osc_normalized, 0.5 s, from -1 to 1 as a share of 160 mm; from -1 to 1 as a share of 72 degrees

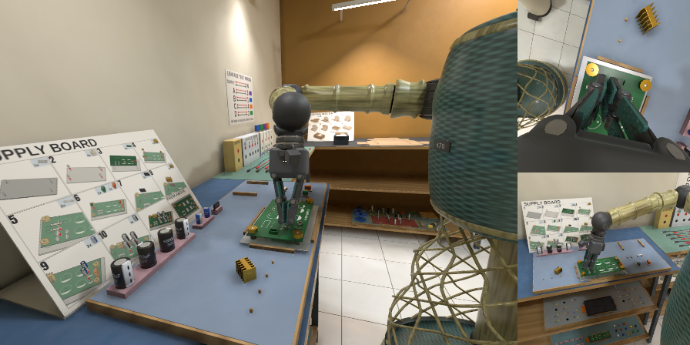R 605 146 75, 7 25 -96, 97 -26 0, 5. Base. Camera 627 648 300, 7 -97 -24, -100 -6 -5

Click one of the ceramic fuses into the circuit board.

[0.002, 0.003, -0.044, 0.000, 0.000, 0.000, 1.00, 0.000, 0.000, 0.000]
